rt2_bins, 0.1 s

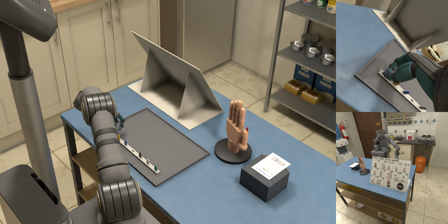R 349 485 37, 0 0 -100, 100 0 0, 11, tips 18 33 104, 18 46 102, 4 68 106. Base. Camera -349 -677 1111, 52 61 -59, 76 -65 0

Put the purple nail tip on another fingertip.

0 128 128 128 128 128 128 255 128 128 128 128 128 128 128 128 128 128 128 128
